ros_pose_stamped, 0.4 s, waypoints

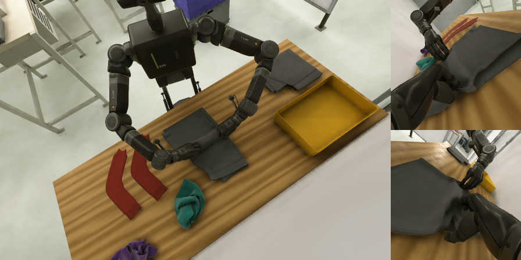R 514 -38 834, -4 17 -99, -26 95 17, 80, tips 15 -1 124, 21 94 126, 4 94 125, -13 95 121, -28 96 107. L 460 161 824, 4 -17 -99, -25 95 -17, 0, tips 14 -34 124, 24 -47 125, 4 -48 125, -13 -47 122, -28 -49 109. Base. Camera 839 32 1786, -42 -1 -91, 27 95 -14
right_pose: {position: {x: 0.5137, y: -0.0381, z: 0.8339}, orientation: {x: 0.130, y: -0.988, z: -0.085, w: 0.009}}
right_gripper: {position: 0.0796}
right_thumb: {thumb_x: 0.0149, thumb_y: -0.0006, thumb_z: 0.1241}
right_index: {index_x: 0.0215, index_y: 0.0940, index_z: 0.1256}
right_middle: {middle_x: 0.0043, middle_y: 0.0940, middle_z: 0.1251}
right_ring: {ring_x: -0.0129, ring_y: 0.0953, ring_z: 0.1213}
right_little: {little_x: -0.0278, little_y: 0.0958, little_z: 0.1067}
left_pose: {position: {x: 0.4604, y: 0.1607, z: 0.8241}, orientation: {x: -0.128, y: 0.988, z: -0.085, w: 0.010}}
left_gripper: {position: 0.0000}
left_thumb: {thumb_x: 0.0141, thumb_y: -0.0343, thumb_z: 0.1244}
left_index: {index_x: 0.0239, index_y: -0.0471, index_z: 0.1247}
left_middle: {middle_x: 0.0037, middle_y: -0.0477, middle_z: 0.1254}
left_ring: {ring_x: -0.0126, ring_y: -0.0468, ring_z: 0.1217}
left_little: {little_x: -0.0277, little_y: -0.0488, little_z: 0.1094}
base: {forward: 0.0000, left: 0.0000, turn_left: 0.000}

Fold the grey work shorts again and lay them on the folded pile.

right_pose: {position: {x: 0.5145, y: -0.0425, z: 0.8339}, orientation: {x: 0.130, y: -0.989, z: -0.067, w: 0.009}}
right_thumb: {thumb_x: 0.0155, thumb_y: -0.0010, thumb_z: 0.1246}
right_index: {index_x: 0.0216, index_y: 0.0939, index_z: 0.1257}
right_middle: {middle_x: 0.0044, middle_y: 0.0942, middle_z: 0.1251}
right_ring: {ring_x: -0.0128, ring_y: 0.0953, ring_z: 0.1213}
right_little: {little_x: -0.0279, little_y: 0.0952, little_z: 0.1066}
left_pose: {position: {x: 0.4604, y: 0.1605, z: 0.8243}, orientation: {x: -0.128, y: 0.988, z: -0.085, w: 0.010}}
left_thumb: {thumb_x: 0.0172, thumb_y: -0.0566, thumb_z: 0.1164}
left_index: {index_x: 0.0201, index_y: -0.0366, index_z: 0.1201}
left_middle: {middle_x: 0.0043, middle_y: -0.0423, middle_z: 0.1226}
left_ring: {ring_x: -0.0126, ring_y: -0.0467, ring_z: 0.1216}
left_little: {little_x: -0.0276, little_y: -0.0488, little_z: 0.1094}
base: {forward: 0.0002, left: -0.0006, turn_left: 0.000}
